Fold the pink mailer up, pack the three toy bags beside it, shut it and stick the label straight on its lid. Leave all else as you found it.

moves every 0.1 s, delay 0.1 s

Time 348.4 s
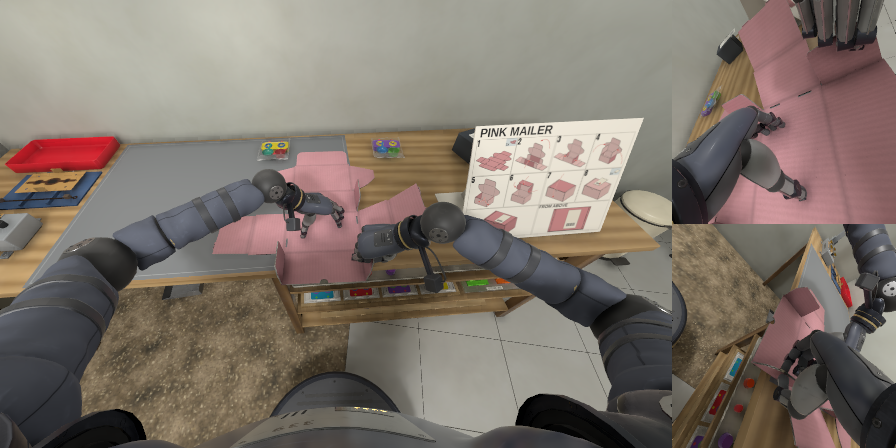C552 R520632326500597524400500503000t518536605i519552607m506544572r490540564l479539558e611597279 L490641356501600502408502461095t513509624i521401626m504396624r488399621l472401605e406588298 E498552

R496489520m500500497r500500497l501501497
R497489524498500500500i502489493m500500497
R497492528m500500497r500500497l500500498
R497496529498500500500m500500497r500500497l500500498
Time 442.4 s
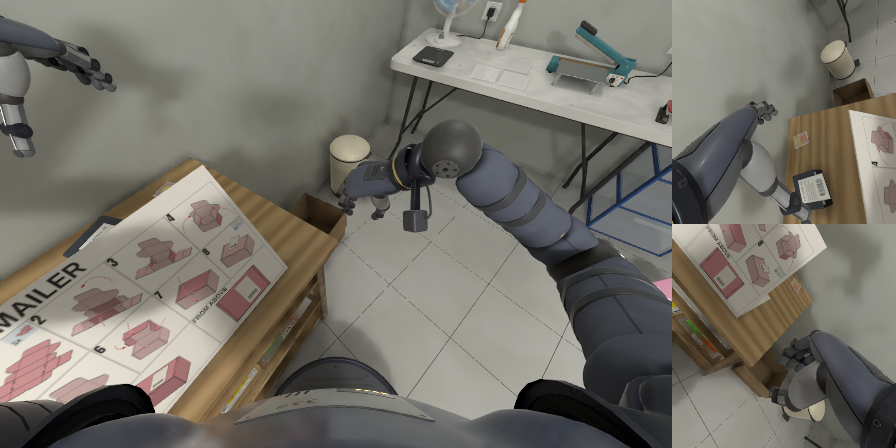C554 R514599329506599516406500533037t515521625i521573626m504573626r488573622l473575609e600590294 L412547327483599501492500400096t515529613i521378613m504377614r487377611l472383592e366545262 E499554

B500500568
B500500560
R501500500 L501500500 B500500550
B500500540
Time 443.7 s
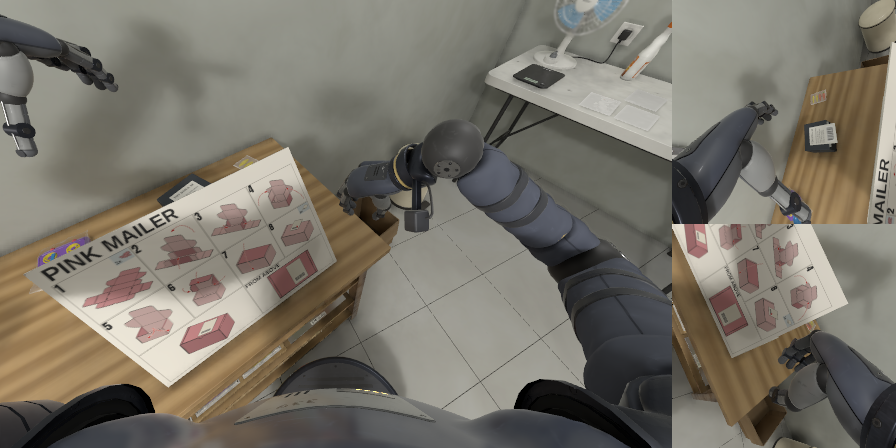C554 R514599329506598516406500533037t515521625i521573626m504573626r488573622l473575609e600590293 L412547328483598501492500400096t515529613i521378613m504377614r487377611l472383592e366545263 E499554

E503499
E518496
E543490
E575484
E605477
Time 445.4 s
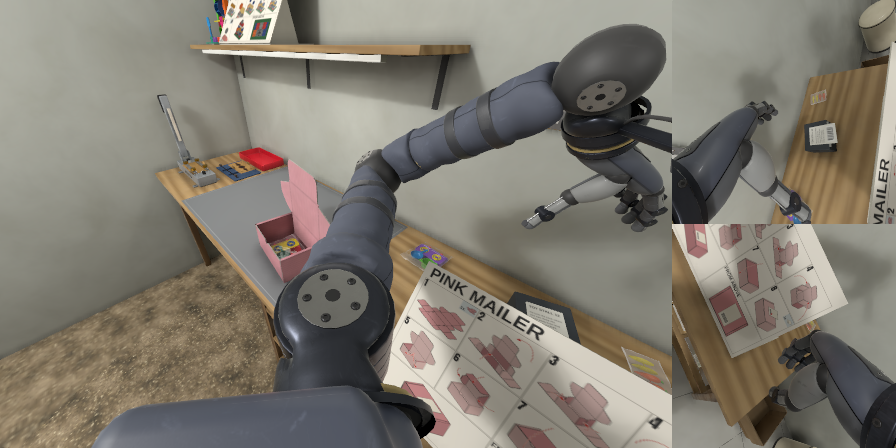C536 R598606220517599495527500596037t515521625i521573626m504573626r488573622l473575609e569597131 L590554322500598517400500501096t515529613i521378613m504377614r487377611l472383592e522552363 E586536

hold
hold
hold
L516516516503511498500
L531532533506522496500
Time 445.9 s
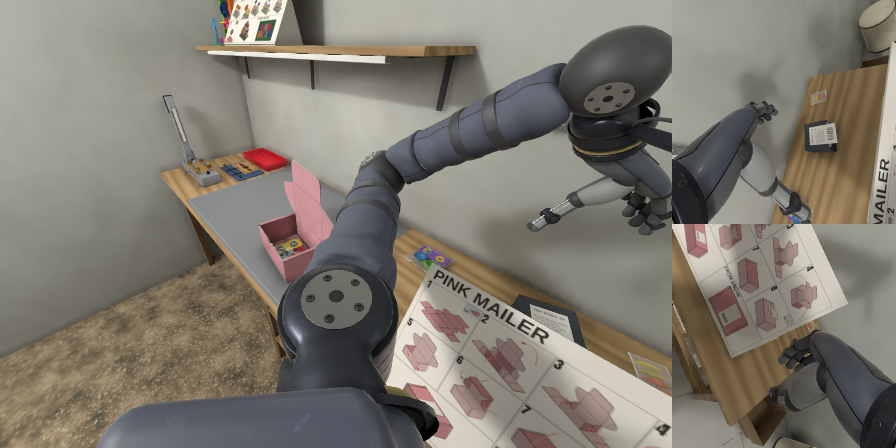C535 R598606220517599495527500596037t515521625i521573626m504573626r488573622l473575609e569597132 L593556324502598519400501508096t515529613i521377613m504377614r487377611l472383592e521553364 E586536

L530540542507526496500
L521540541507525497500
L510539539505520503500
L501539538504515509500
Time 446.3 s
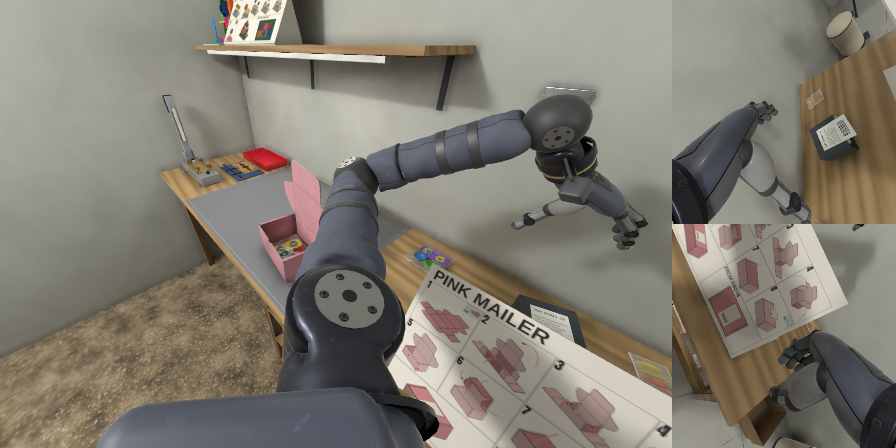C536 R598606219517598495527500596037t515521625i521573626m504573626r488573622l473575609e569597131 L603573341511596525409499541096t515529613i521377613m504377614r487377611l472383592e509556366 E586536

L494540542503512513500
L488541546503511515500
L484541549504511515500
L482541549504511515500
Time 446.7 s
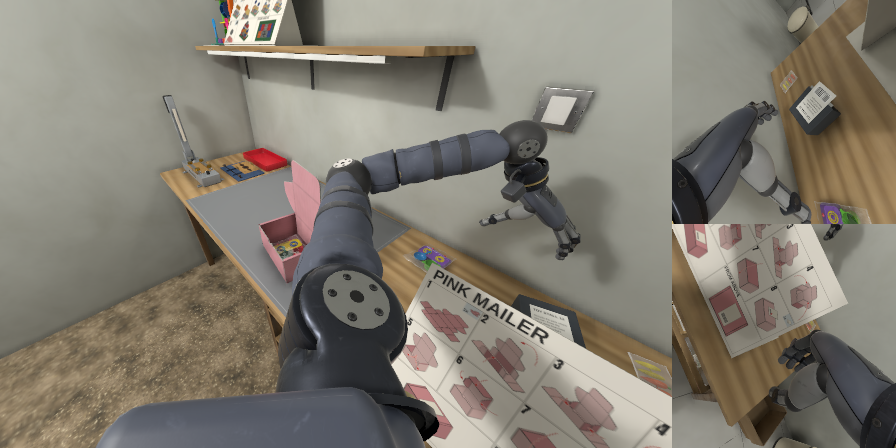C536 R598606219517599495527500596037t515521625i521573626m504573626r488573622l473575609e568597131 L598590360495596529420479556096t515529613i521377613m504377614r487377611l472383592e506557366 E586536

L482540549503511515500
L483541548503512513500
L484542546501511503500
L484543545499511491500
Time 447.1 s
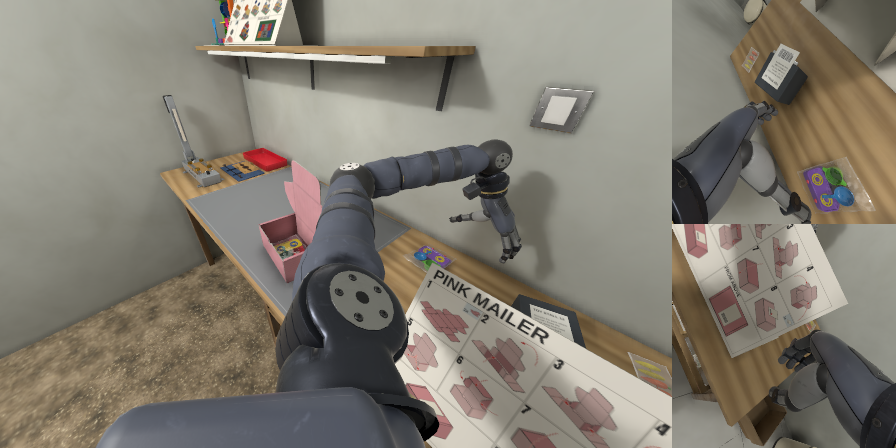C536 R598606219516599495527500596037t515521625i521573626m504573626r488573622l473575609e568597131 L590608380486593533434466567096t515529613i521377613m504377614r487377611l472383592e507559366 E586536

L484543544496510482500
L484544543495510478500
L485544543495510477500
L487542542495509477500
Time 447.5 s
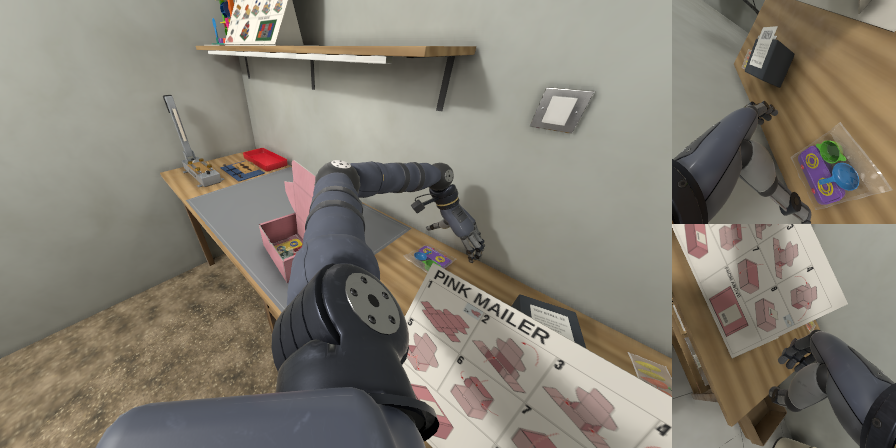C536 R598606219517598495527500596037t515521625i521573626m504573626r488573622l473575609e569597131 L585627399517595526438490578096t515529613i521377613m504377614r487377611l472383592e501559366 E586536

L493527527497506484500
L498510510
hold
L501498498501500500500
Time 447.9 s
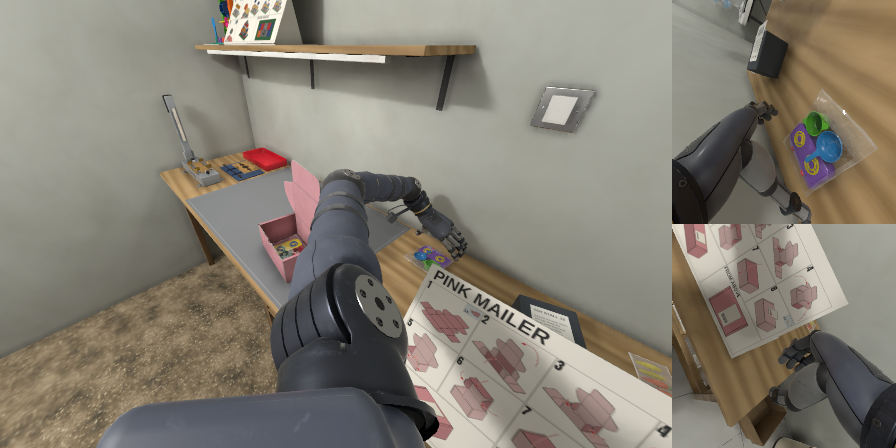C536 R598606219517598495527500596037t515521625i521573626m504573626r488573622l473575609e568597131 L583634406532592522442501581096t515529613i521377613m504377614r487377611l472383592e504562366 E586536

hold
hold
hold
hold
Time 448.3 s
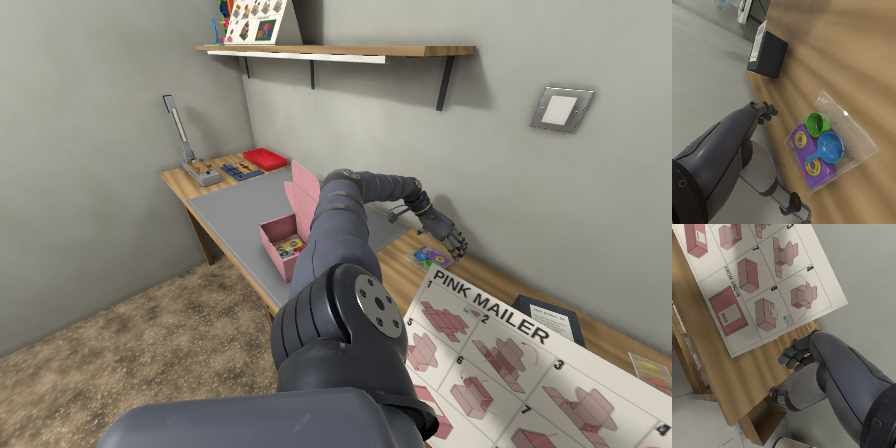C536 R598606219517598495527500596037t515521625i521573626m504573626r488573622l473575609e568597131 L583634406532592523442500581096t515529613i521377613m504377614r487377611l472383592e503562366 E586536

L497510499t500495504i500504504m500505504r500505504l500502502
L496522499500499500500l500504504
L497525499t500495503i500505504m500505504
L499521500500499500500i500505503m500504503r500503502
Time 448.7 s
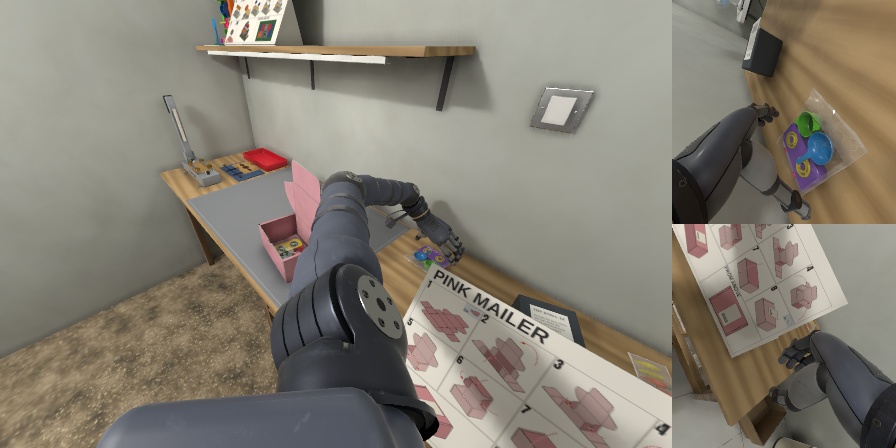C536 R598606219517598495527500596037t515521625i521573626m504573626r488573622l473575609e569597131 L582641406532592523441500581096t515524617i521381617m504381618r487381614l472386595e505565366 E586536

L500517499
L500514499t500499501
L500508499t500499500i500502501m500501500
Lt501495501i500504501m500502500
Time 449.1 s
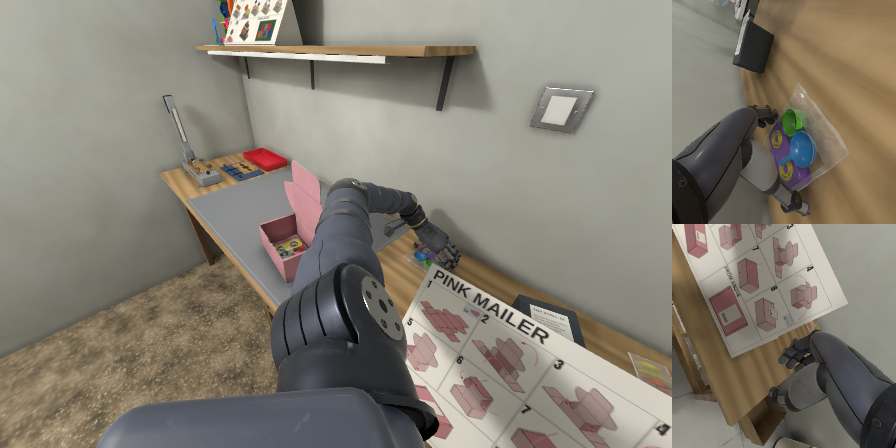C536 R598606219517599495527500596037t515521625i521573626m504573626r488573622l473575609e568597131 L582647405531592523441500581096t515522618i521385619m504384620r487383615l472387596e507568365 E586536

Lt500499500i500500499m500500499
Lt500498502i500504503m500504503r500504503l500504503
Lt500498502i500501502r500505503l500505504
Li500503502m500504503r500505503
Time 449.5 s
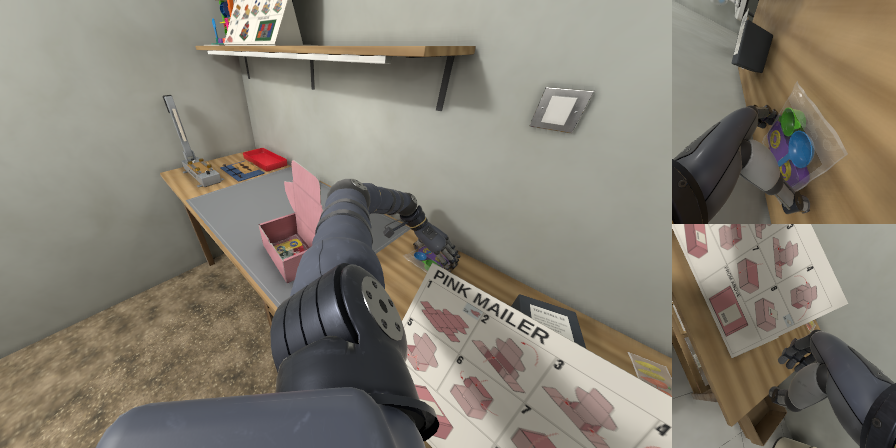C536 R598606219517598495527500596037t515521625i521573626m504573626r488573622l473575609e569597131 L582647405531592523441500580096t515520619i521387620m504386621r487385617l472389597e507568365 E586536

Lt500496503i500507504m500505503r500505503l500504503
Lt500496503m500505503r500505503l500507505
Lt500499500i500502501m500505502r500505503
Lt501499500i500501500m500506501r500506501
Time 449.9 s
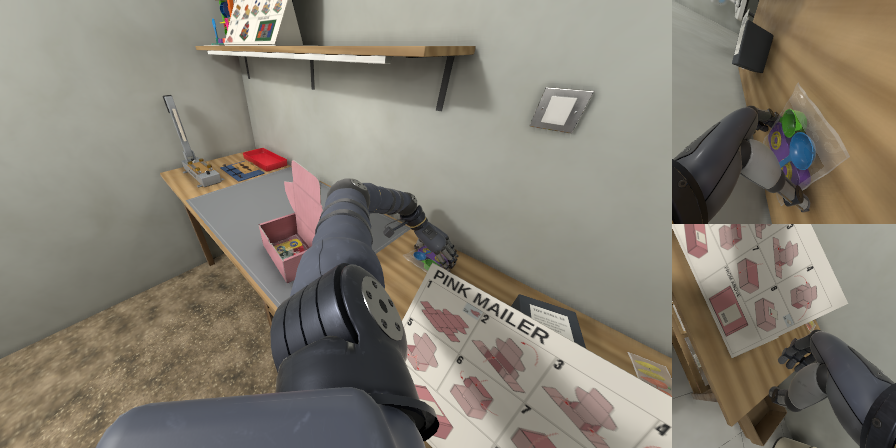C536 R598606219517598495527500596037t515521625i521573626m504573626r488573622l473575609e569597131 L582647405531592523441500580096t514519620i521389622m504393625r487392621l472397603e507567366 E586536

Lm500506500r500506501
Lm500505500r500505500
Lt500494502i500503501m499500500l501501501
Lt500487504i500507503m500501501
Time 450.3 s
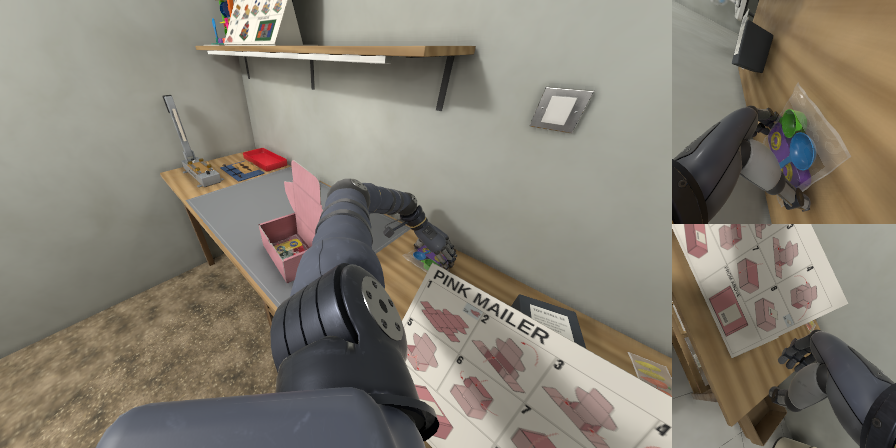C536 R598606219517599495527500596037t515521625i521573626m504573626r488573622l473575609e569597131 L582647405531592523441500580096t515519620i521390622m504396625r487397622l472398604e507568365 E586536

Lt499481505i500510503m500503501r500502500
Lt499482504i500511503m500507501r500504501
L500501500
Lt500484503r500505501
Lt500485503m500508501
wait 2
R506495478500504500500 L500500500
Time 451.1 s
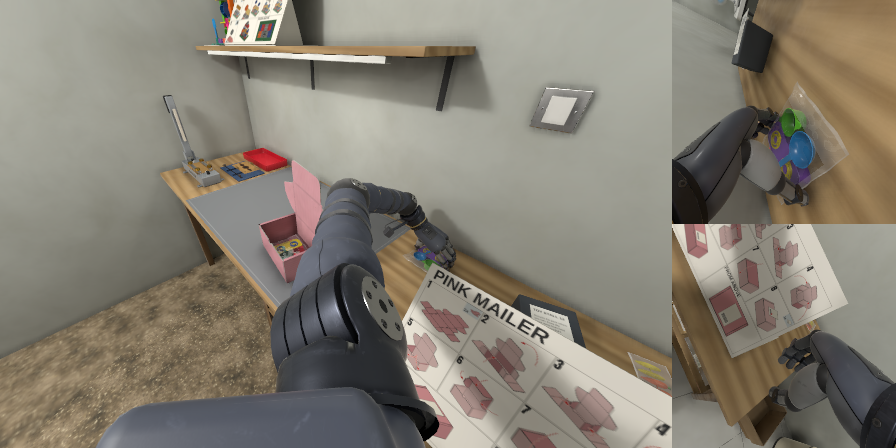C536 R598606219517598495527500596037t515521625i521573626m504573626r488573622l473575609e569597131 L582647406531592524441500580096t515514622i521391622m504394625r487396621l473401605e507567366 E586536

R512490456500507500500 L500499500
R514488446500509500500 L500497499
R514489446500509500500 L501497499
R514488447500509500500 L501496500t497487503r501506502
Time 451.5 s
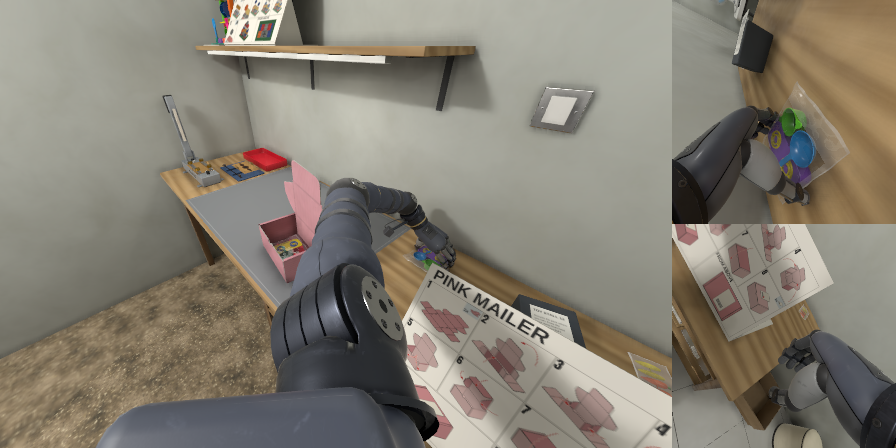C536 R603602202516598494537500593037t515521625i521573626m504573626r488573622l473575609e559592116 L582646405531592523441500580096t516514622i521391622m504394625r487396621l473401605e506567366 E586536

R514488448500509500500 L500496501
R514488447499509500500 L499494500
R514489447499509500500 L500492500
R515489447500509500500 L500486500t497486503i500508503r500503501
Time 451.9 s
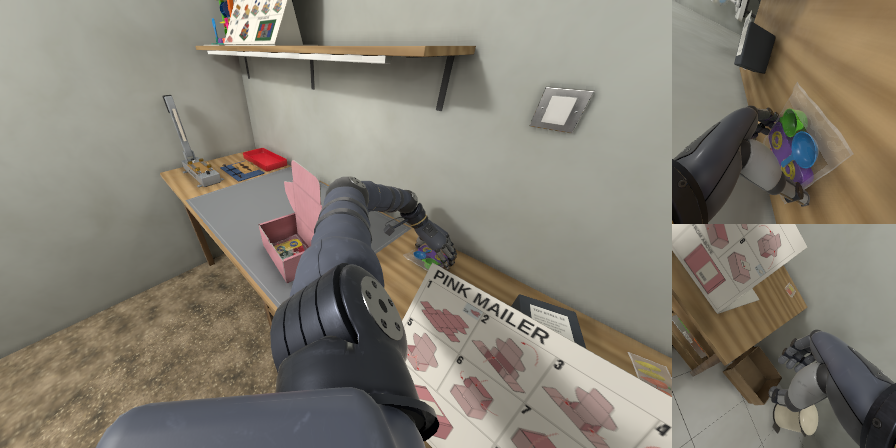C536 R609597179515598491549500587037t515521625i521573626m504573626r488573622l473575609e547584103 L582644405531592523441500580096t515515622i521393622m504395626r488397622l473401605e505566366 E586536

R515489447500509500500 L500479500
R514488447500509500500 L499468500
R514488447500509500500 L501459498
R514488446499509500500 L506455492498501502500
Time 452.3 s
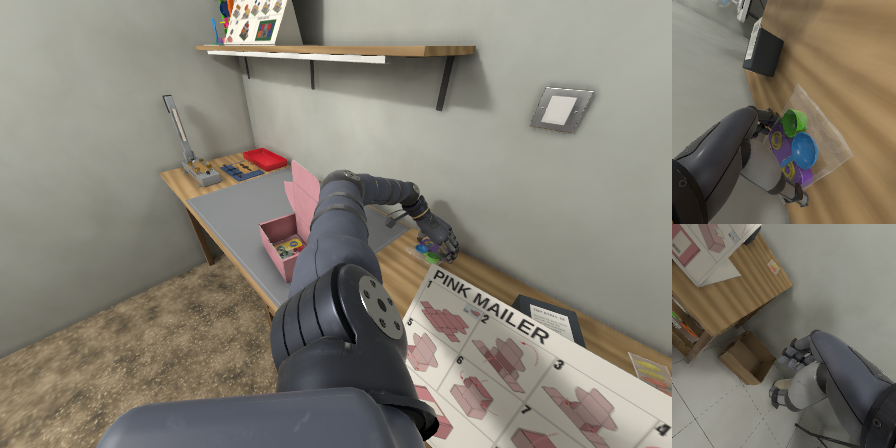C536 R614593159514599490558500581037t515521625i521573626m504573626r488573622l473575609e539577097 L582636405531592523441500580096t514515622i521392623m504395626r487397622l473401605e502562366 E586536

R514489446499509500500 L514455484496503505500
R515489447500509500500 L522455474495504507500
R514489451500508500500 L528455465495504507500
R508493469499505500500 L528455462496504506500
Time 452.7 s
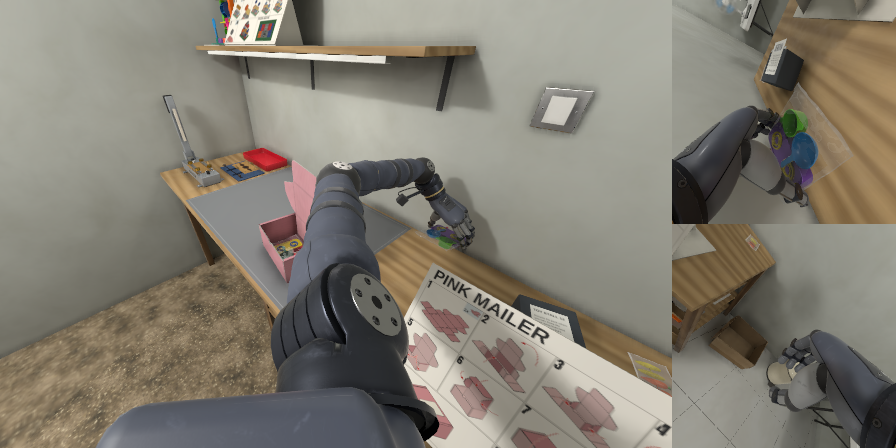C536 R620588136513599489569500573037t515521625i521573626m504573626r488573622l473575609e533571094 L587616399527595518443500583096t514515622i521392623m504395626r487397622l473401605e502559366 E586536

L523455462497503504500
R500500500 L515456462498503502500
L508458460499504501500t499487503
L503458458500504500500
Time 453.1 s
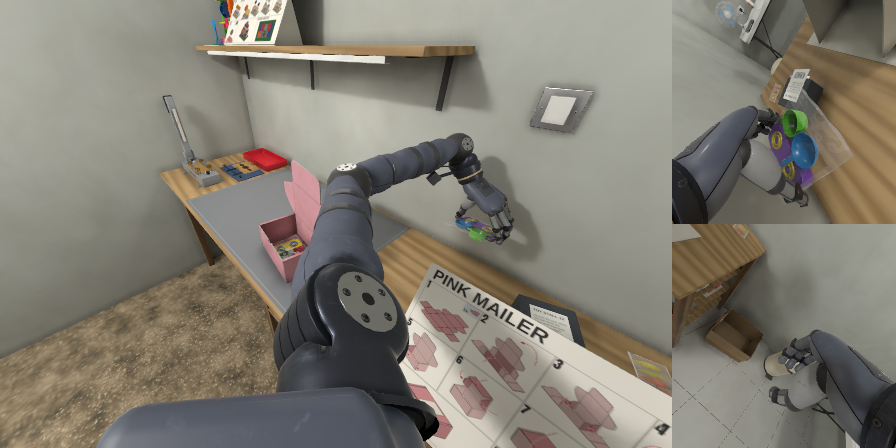C536 R622586128512598487572500570037t515521625i521573626m504573626r488573622l473575609e532570093 L597597382521597513448500585096t514515622i521392623m504395626r487397622l473401605e507559366 E586536

L502457457500504500500
L505457458499504501500
L509457460498504501500e523499499
L512457462498504502500e531497497
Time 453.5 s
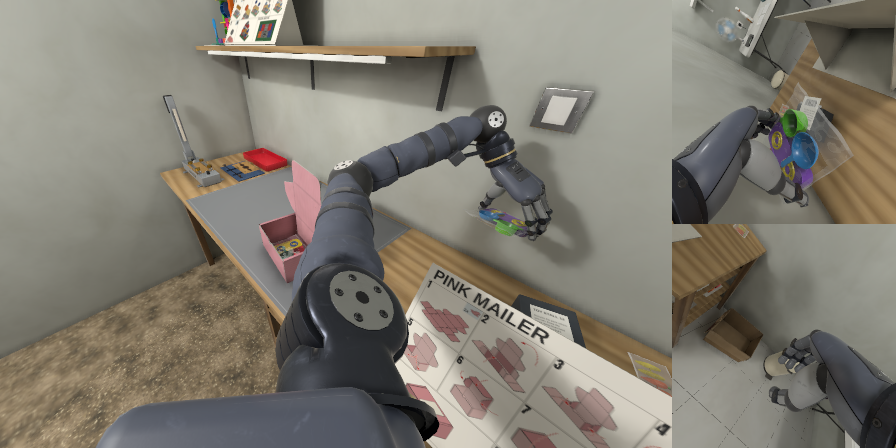C536 R622586128512598487572500570037t515521625i521573626m504573626r488573622l473575609e533570094 L599579364521597512453500588096t514515622i521392623m504395626r487397622l473401605e509558366 E586536

L514456463498503503500
L516455463498503504500
L516458466498503504500
L510474479
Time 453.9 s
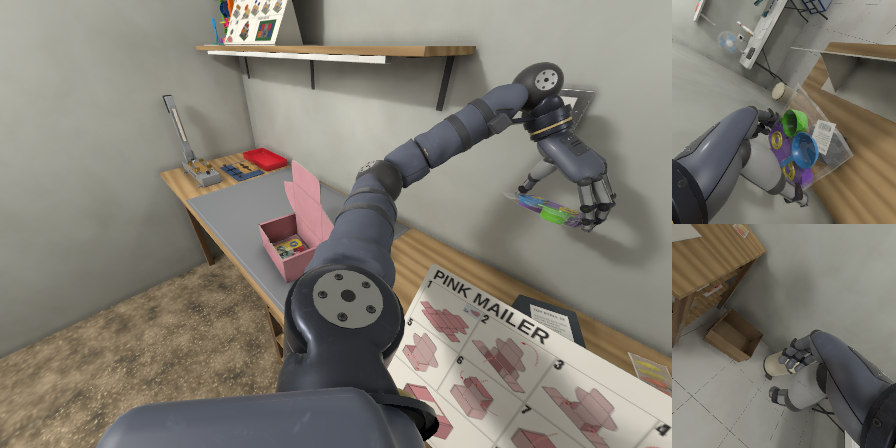C536 R622586128512598487572500570037t515521625i521573626m504573626r488573622l473575609e532570093 L605558346517598508458500591096t514515622i521392623m504395626r487397622l473401605e529555361 E586536

L503491493
Lt500488503i500509503
hold
hold
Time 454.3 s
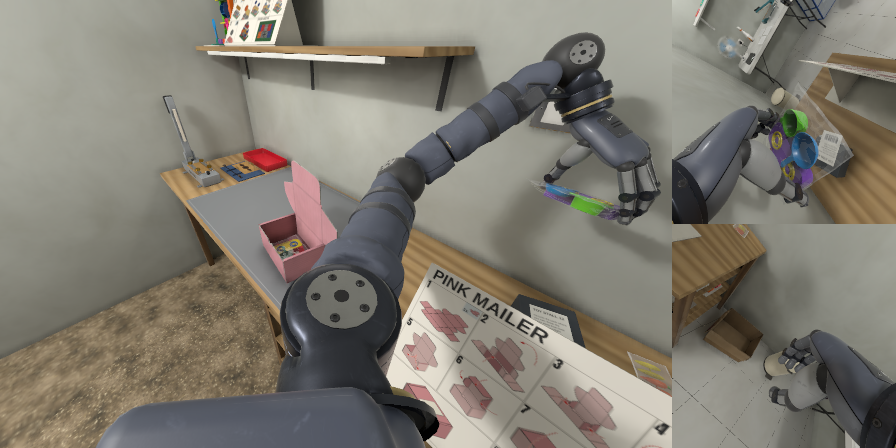C536 R622586128512598487572500570037t515521625i521573626m504573626r488573622l473575609e532570093 L606553343516598507459500591096t515515622i521392623m504395626r487397622l473401605e532554360 E586536

hold
L501500499
R501500500
L500501500
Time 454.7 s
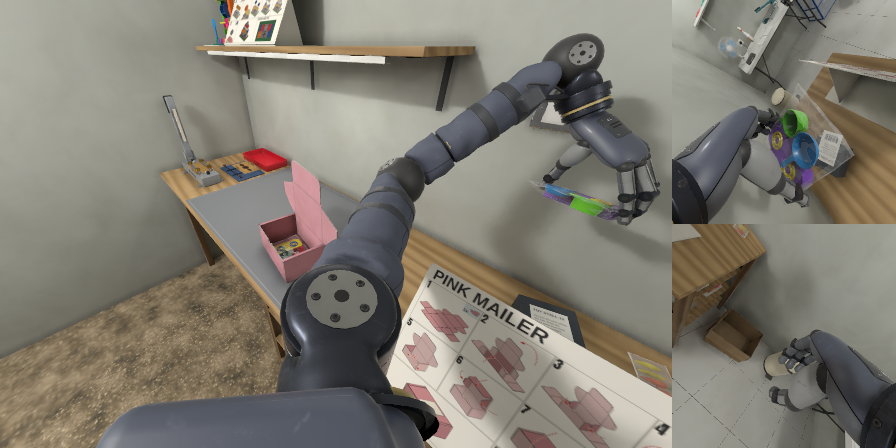C536 R622586128512598487572500570037t515521625i521573626m504573626r488573622l473575609e533570094 L607553343516598507459500591096t515516622i521392623m504396626r487397622l473401605e531554361 E586536

hold
L500500500
hold
L493499493500494500500
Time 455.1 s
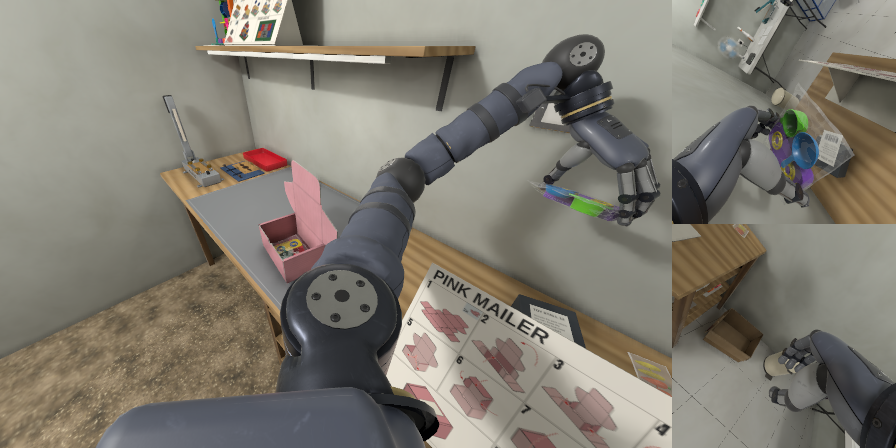C536 R622586128512598487572500570037t515521625i521573626m504573626r488573622l473575609e533570094 L607554343516598507459500591096t515516622i521392623m504396626r487397622l473401605e531554361 E586536

L480500480500482500500
R499500500 L469500470500474500500
L464499466500471500500
L473499473500477500500
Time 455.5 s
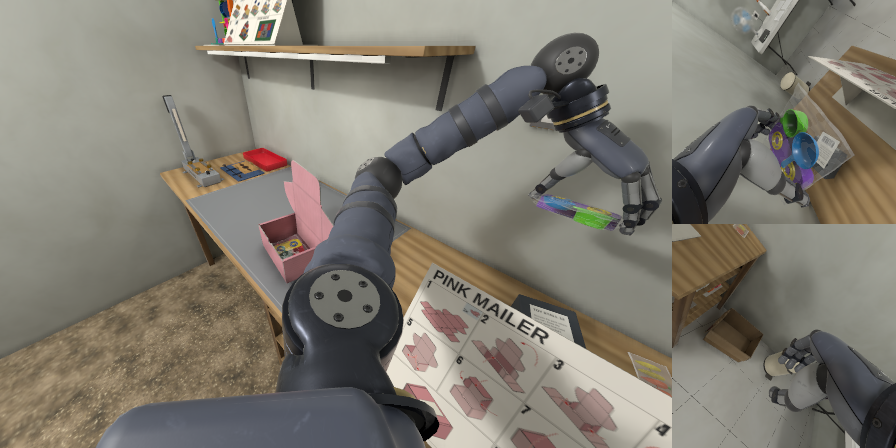C536 R623586128512598487572500570037t515521625i521573626m504573626r488573622l473575609e533570093 L596554332513598512431500573096t515516622i521392623m504396626r487397622l473401605e517555365 E586536

L488500486499489500500
L499501497499497500500
Lt498487503
hold
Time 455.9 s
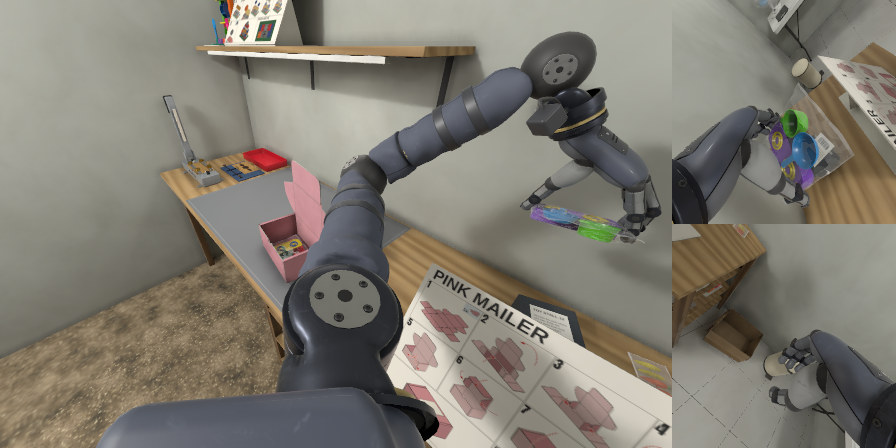C536 R622587128512598487572500570037t515521625i521573626m504573626r488573622l473575609e532570093 L592554329512598513424500565096t515516622i521392623m504396626r487397622l473401605e514555365 E586536

hold
L499499499
L499499500
hold
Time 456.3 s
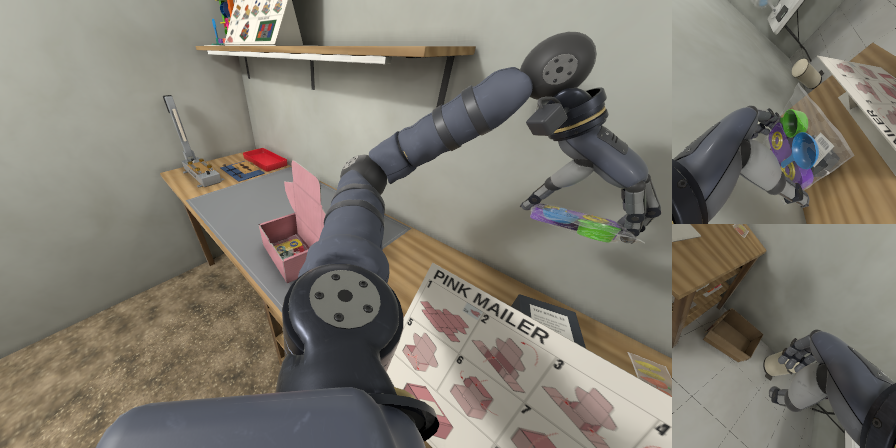C536 R622587128512598487572500570037t515521625i521573626m504573626r488573622l473575609e533570094 L592554329512598513424500565096t515516622i521392623m504396626r487397622l473401605e514555365 E586536

L499499500
L499499500
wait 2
Rt500496501i500505501m500502500r500499500
Rt500486501i501515501m501510501r500489495l501494499
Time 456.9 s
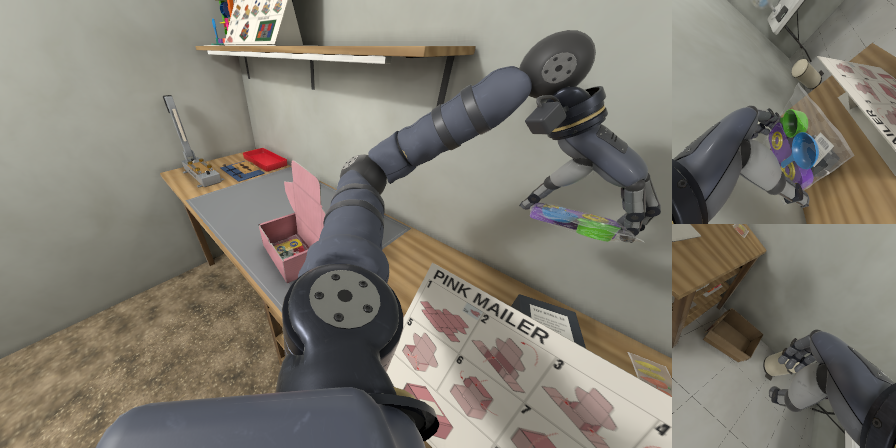C536 R622586128512598487572500570037t515521625i521573626m504573626r488573622l473575609e533570094 L592553329512598513424500565096t515516622i521392623m504396626r487397622l473401605e514554365 E586536

Rt500475500i502524500m502522501r502470476l504477490
Rt500472498i502524498m502528500r502468455l507464469
Rt500479497i502516498m502523498r503481456l505472458
Ri501509498m501513498r502495471l502488464
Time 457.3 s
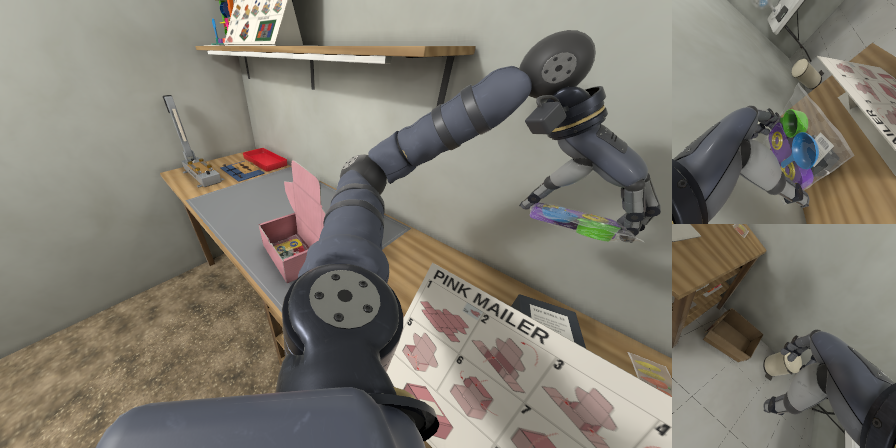C536 R622586128512598487572500570088t515494625i523599626m505598627r490541588l478544590e533570094 L592553329512598513424500565096t515516622i521392623m504396626r487397622l473401605e514554365 E586536

Ri501505499r500500490l500499479
hold
Rr499500496l501500496
hold
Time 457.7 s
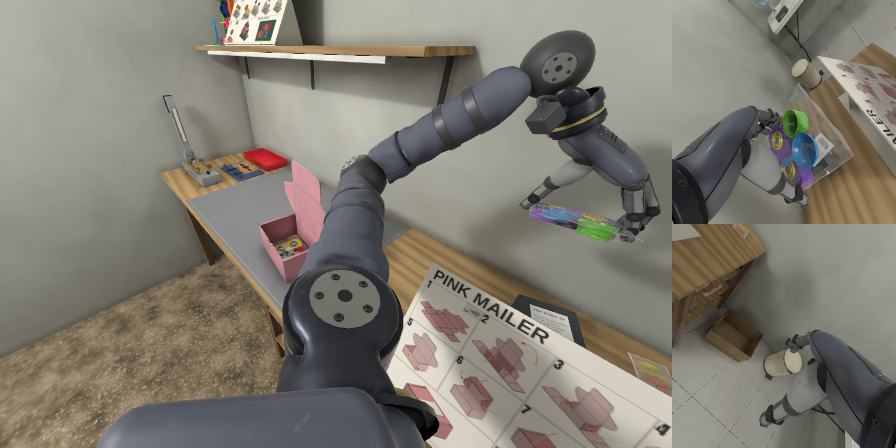C536 R622586128512598487572500570096t515488623i524606624m506606625r490540570l478539561e533570094 L592553329512598513424500565096t515516622i521392623m504396626r487397622l473401605e514554365 E586536

Rr500500498
Rr500500499 B500500503
B500500509
B500500518
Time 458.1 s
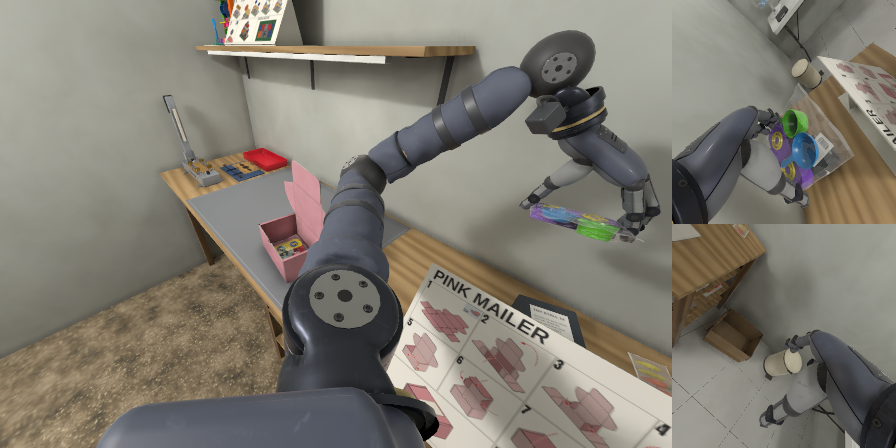C536 R622586128512598487572500570096t515488623i524606624m506606625r490540567l479539560e533570094 L592553329512598513424500565096t515516622i521392623m504396626r487397622l473401605e514554365 E586536

B500500527
R500499502 L499500501 B500500535
B500500542
R500500501 L499500501 B500500549
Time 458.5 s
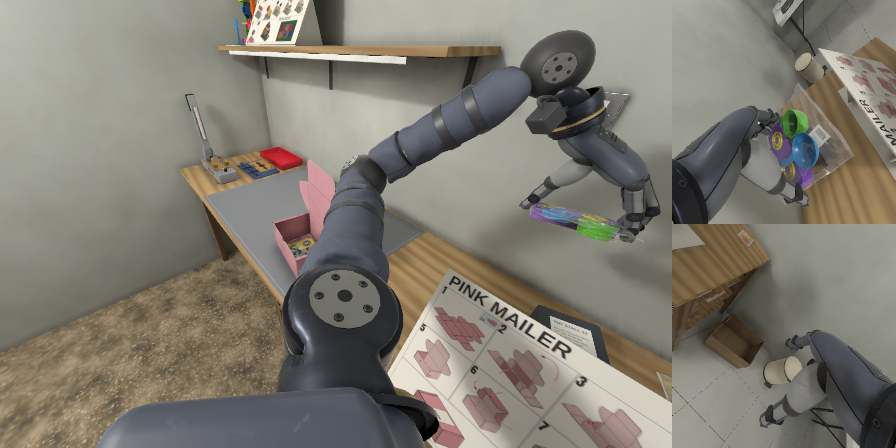C536 R622586129512598487572500570096t515488623i524606624m506606625r490540567l479539559e535570095 L592553329512598513424500565096t515516622i521392623m504396626r487397622l473401605e511554366 E586536

B500500556
R500500501 L499500501 B500500563
B500500568
B500500572
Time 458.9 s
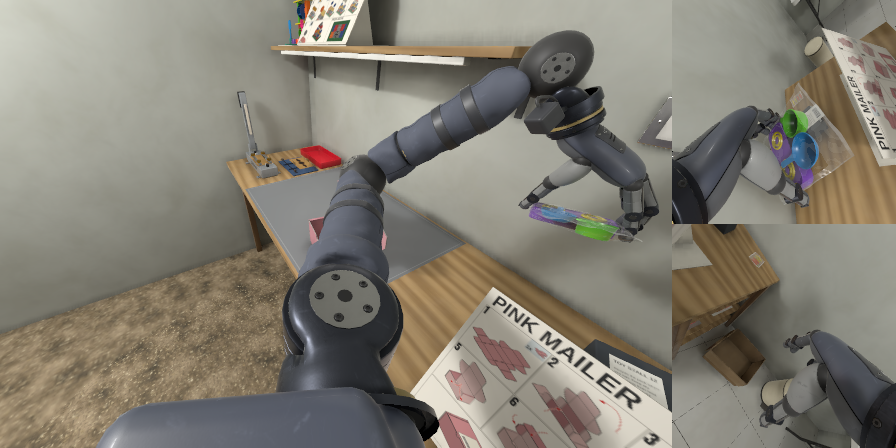C536 R623587129512598487572500570096t515488623i524606624m506606625r490540567l479539559e536570095 L592553329512598513424500565096t515516622i521392623m504396626r487397622l473401605e510555366 E586536

B500500576
R500500500 B500500580
B500500582
B500500584
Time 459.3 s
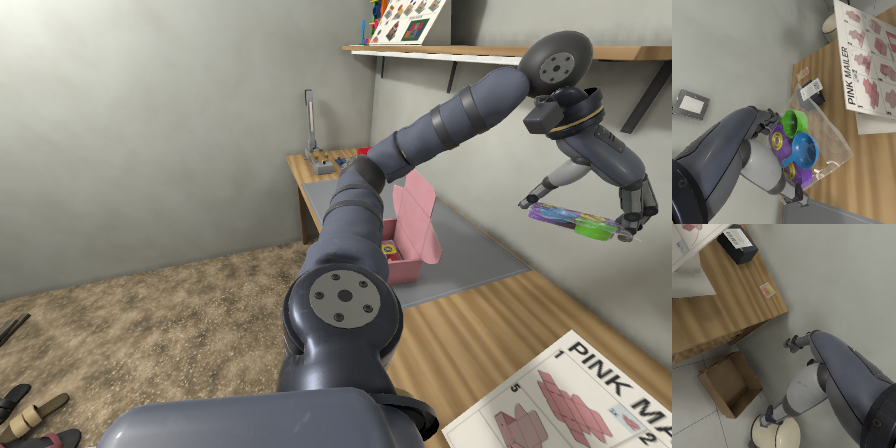C536 R623587129512598487572500570096t515488623i524606624m506606625r490540567l479539559e537570095 L592553329512598513424500565096t515516622i521392623m504396626r487397622l473401605e509554366 E586536

B500500585
R500499500 B500500585
B500500583
R500500500 B500500581
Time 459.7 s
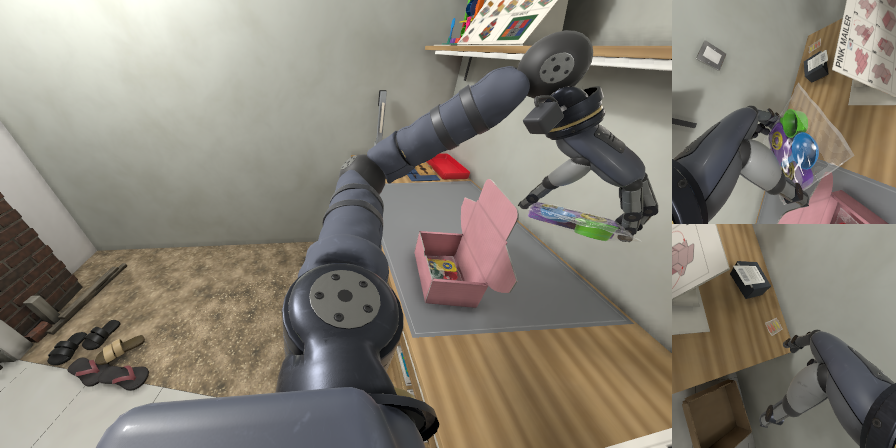C536 R623586129512598487572500570096t515488623i524606624m506606625r490540567l479539559e533571094 L592553329512598513424500565096t515516622i521392623m504396626r487397622l473401605e513554365 E586536

B500500578
B500500575
B500500571
B500500565
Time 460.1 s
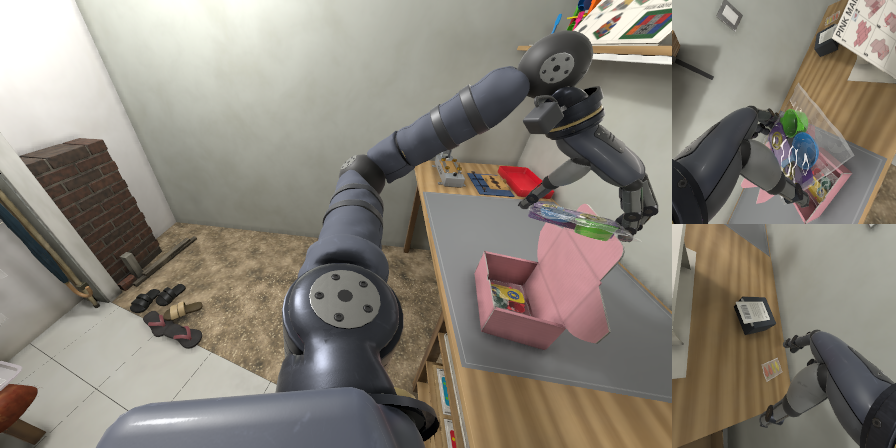C536 R623586129512598487572500570096t515488623i524606624m506606625r490540567l479539559e537571095 L592553329512598513424500565096t515516622i521392623m504396626r487397622l473401605e510554366 E586536

R499500499 B500500559
B500500553
B500500546
B500500538
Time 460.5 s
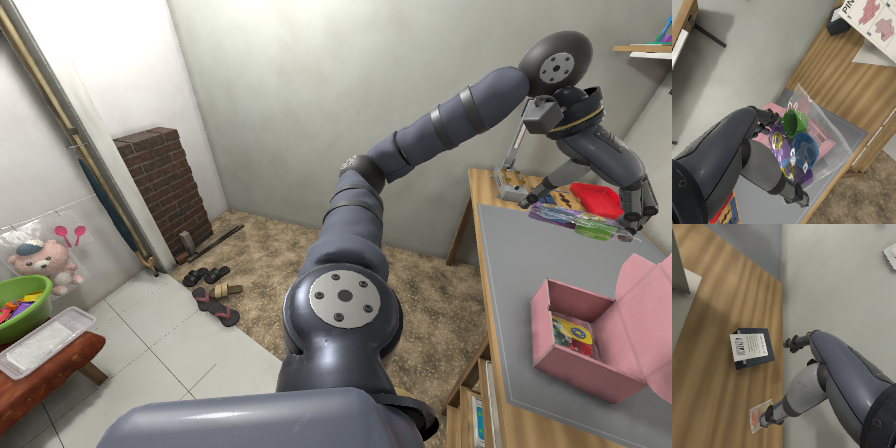C536 R623586129512598487572500570096t515488623i524606624m506606625r490540567l479539559e535570094 L592553329512598513424501565096t515516622i521392623m504396626r487397622l473401605e511554366 E586536

B500500530
R499500499 L501500499 B500500522
B500500514
R499500498 L501499498
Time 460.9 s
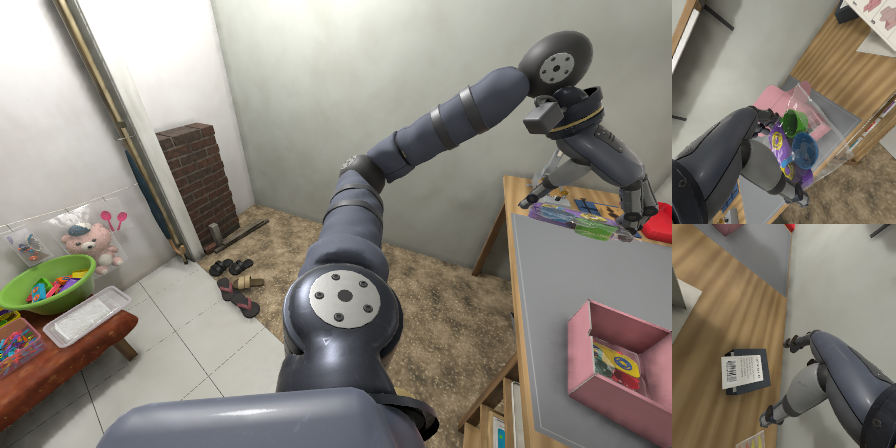C536 R622586129512598487572500570096t515488623i524606624m506606625r490540567l479539559e533570094 L592554329512598513424501565096t515516622i521392623m504396626r487397622l473401605e513555365 E586536

hold
hold
hold
hold
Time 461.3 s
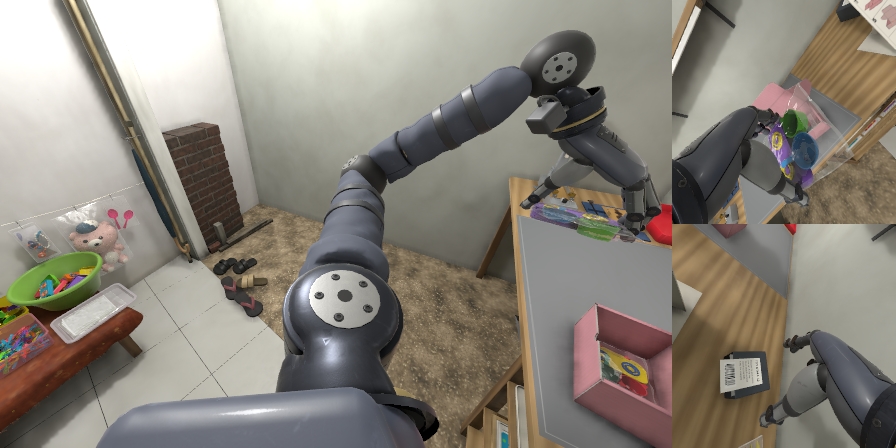C536 R622587128512598487572500570096t515488623i524606624m506606625r490540567l479539559e532570094 L592553329512598513424500565096t515516622i521392623m504396626r487397622l473401605e514555365 E586536

hold
E495500
E476501
E447504
E413507
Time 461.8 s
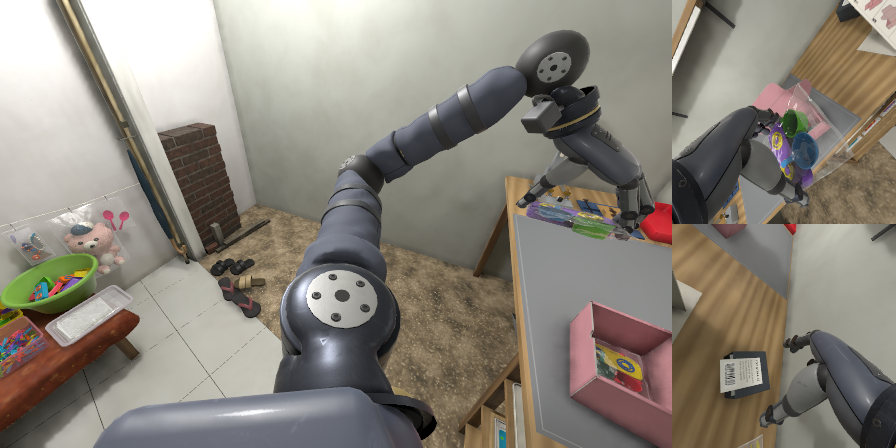C536 R625586132512598488570500571096t515488623i524606624m506606625r490540567l479539559e536570094 L590553331512598513423500563096t515516622i521392623m504396626r487397622l473401605e510554366 E584536

E383509
E361511
E350512
E351512
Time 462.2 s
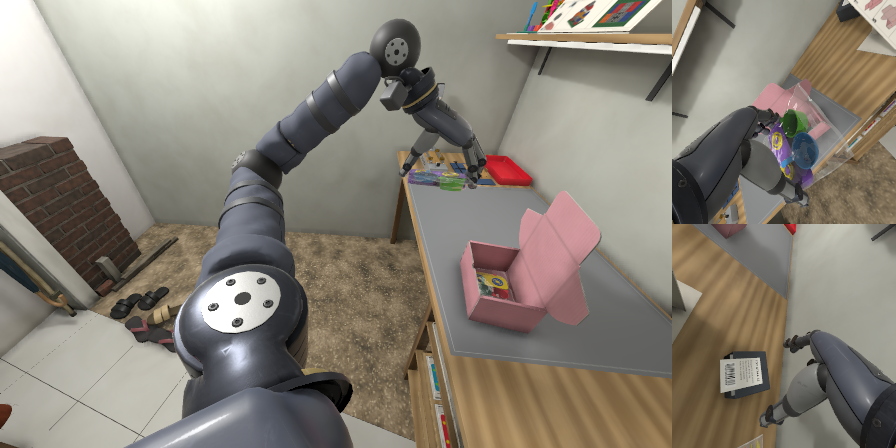C538 R656586206517598495526500597096t515488623i524606624m506606625r490540567l479539559e597569130 L527552362503598517401500517096t515516622i521392623m504396626r487397622l473401605e441554353 E555538

E363511
E386509
E418506
E453504
